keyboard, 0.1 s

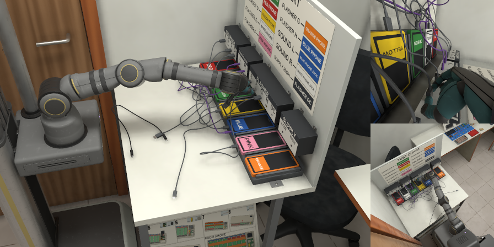R 232 834 1163, 73 66 21, -25 -2 97, 5, tips 15 26 90, 16 50 92, 5 38 53. Base. Camera 1760, -1 65 76, 100 1 0

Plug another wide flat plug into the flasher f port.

> d1 k1 x5 thumb 1 2 -1 index 1 -1 -1
